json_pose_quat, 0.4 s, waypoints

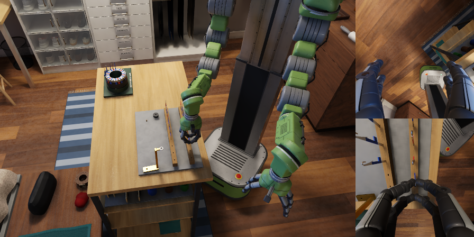R 513 -58 922, 0 0 -100, -69 72 0, 0, tips 18 -5 146, 18 8 146, -18 5 146, -18 -6 146. L 655 346 1038, 0 0 -100, 0 -100 0, 126, tips 18 74 147, 18 -74 147, -18 -74 147, -18 74 147. Base. Camera 1185 342 1908, -55 -39 -74, -57 82 0
{"right": {"position": [0.513, -0.058, 0.922], "rotation": [0.003, -0.372, 0.928, 0.001], "gripper": 0.000, "thumb": [0.018, -0.005, 0.146], "index": [0.018, 0.008, 0.146], "middle": [-0.018, 0.005, 0.146], "ring": [-0.018, -0.006, 0.146]}, "left": {"position": [0.655, 0.346, 1.038], "rotation": [0.000, 1.000, 0.000, 0.000], "gripper": 0.126, "thumb": [0.018, 0.074, 0.147], "index": [0.018, -0.074, 0.147], "middle": [-0.018, -0.074, 0.147], "ring": [-0.018, 0.074, 0.147]}, "base": [0.000, 0.000, 0.000]}

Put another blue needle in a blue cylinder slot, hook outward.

{"right": {"position": [0.515, -0.058, 0.930], "thumb": [0.018, 0.022, 0.129], "index": [0.018, -0.030, 0.120], "middle": [-0.018, -0.031, 0.119], "ring": [-0.018, 0.028, 0.121]}, "left": {"rotation": [0.001, 1.000, 0.000, 0.000]}}
